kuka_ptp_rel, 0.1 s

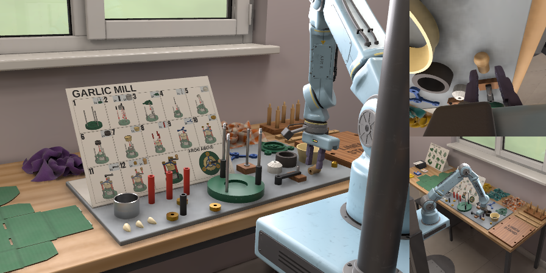R joints 21 49 -11 110 20 31 25, 482 -223 809, 0 7 -100, -100 -5 0, 28. Torso joints 532. Base. Camera -412 693 1252, 81 -50 -29, -52 -85 1

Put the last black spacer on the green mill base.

PTP_REL {A1 -1.13, A2 -2.26, A3 -1.38, A4 -0.33, A5 -1.87, A6 3.19, A7 0.37}
